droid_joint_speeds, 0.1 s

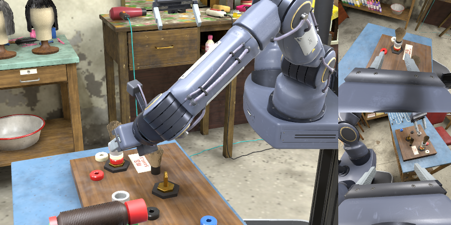R joints -14 19 -1 98 33 73 79, 396 -15 332, -20 75 -63, 97 23 -4, 110. L joints 50 40 9 73 34 70 61, 517 428 149, 43 -69 -59, -85 -53 1, 58. Torso joints 525. Base. Camera 407 1296 587, 1 -92 -39, -100 -1 0

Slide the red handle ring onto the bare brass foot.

[0.00, 0.00, 0.00, 0.01, 0.00, 0.00, 0.00, 0.00, -0.37, 0.79, -0.03, -1.04, -0.27, 0.36, 0.08, 0.51, 0.000, 0.000, 0.000, 0.00]
